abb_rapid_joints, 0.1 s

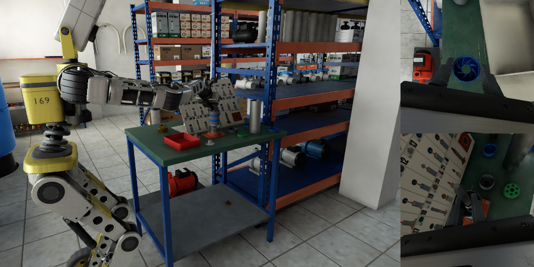R joints 77 -1 -72 48 -121 49 13, 675 82 147, 58 42 -69, 59 -81 0, 15. L joints 69 65 -79 77 -102 40 7, 601 430 79, 65 -8 -76, -12 -99 0, 52. Torso joints 341. Base. Camera 50 -1095 426, 40 87 -30, 91 -42 -2
T_ROB_R: MoveAbsJ [77.2,-0.7,-71.8,48.2,-121.1,49.4,12.7], vmax, fine, tool0;
T_ROB_R: g_MoveTo 15.2;
T_ROB_L: MoveAbsJ [69.0,65.0,-78.9,76.7,-101.5,39.5,7.3], vmax, fine, tool0;
T_ROB_L: g_MoveTo 51.7;
Set_torso [340.9];
Set_base [0.0,0.0,0.0];

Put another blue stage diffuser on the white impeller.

T_ROB_R: MoveAbsJ [77.6,-1.0,-71.7,47.7,-120.3,50.7,12.2], vmax, fine, tool0;
T_ROB_R: g_MoveTo 9.2;
T_ROB_L: MoveAbsJ [73.9,65.2,-76.8,79.3,-101.9,46.7,8.6], vmax, fine, tool0;
T_ROB_L: g_MoveTo 48.9;
Set_base [0.1,0.1,0.0];
